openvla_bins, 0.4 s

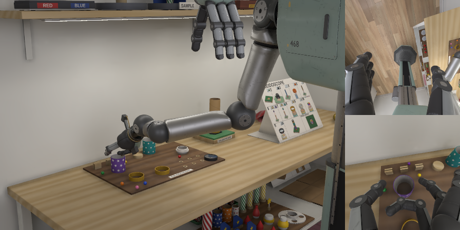R -209 136 1619, -48 42 77, 80 -15 58, 72, tips 0 -46 145, 23 104 128, 0 44 146, -23 -22 98. L 81 -140 866, 0 97 25, -39 -23 89, 126, tips 0 76 145, 23 -74 147, 0 -74 147, -23 -74 147. Base. Camera 634, 0 -97 -25

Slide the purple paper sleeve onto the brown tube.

128 151 137 128 128 128 147 128 128 128 128 128 128 128 128 128 128 128 128 128 128 128 128 128 128 255 128 128 128 128 128 128 128 128 128 128 128 128 128 128 128
